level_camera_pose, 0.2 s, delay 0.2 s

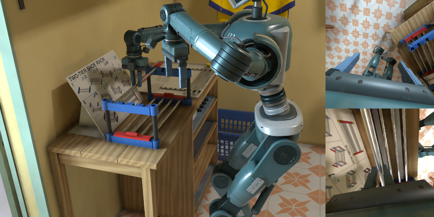R -146 604 1585, 0 100 0, 93 0 -36, 19. L 20 432 1165, 1 100 0, -34 0 94, 110. Base. Camera 784, -2 42 91, 100 5 0
R463651646500600500593500464019 L505608541501600500466500594110 B500500500

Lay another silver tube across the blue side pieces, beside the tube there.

R469641655
